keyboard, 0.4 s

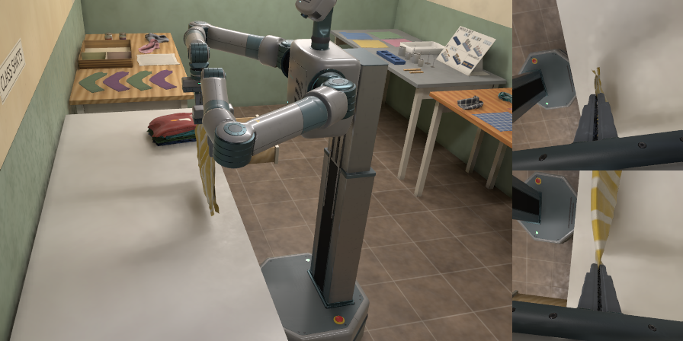R -186 738 1721, 2 100 -3, -97 1 -24, 3. L -116 736 1438, -1 100 3, -97 0 -24, 3. Base. Camera 1805, 2 49 87, 100 -4 0

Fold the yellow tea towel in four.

R> d36 f9 w12 i1 l2 x3 L> d38 f12 w7 i1 l2 z3
